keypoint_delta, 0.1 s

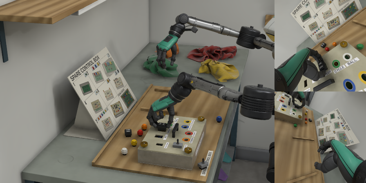R 131 713 2038, 0 100 1, -77 1 -63, 37, tips 15 21 124, 23 72 125, 6 73 125, -10 40 66, -21 39 60. L 81 799 1585, 2 100 0, 95 -1 -30, 34, tips 15 -23 124, 24 -71 125, 7 -71 125, -10 -43 56, -22 -42 51. Base. Camera 898, -1 38 92, 100 2 0

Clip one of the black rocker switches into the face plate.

R500500500504500503497500497t500500500i500500500m500501500r500500500l500500499 L501504500486501504513501495t501489497i499505499m500505498r500500500l500500500 B500500500
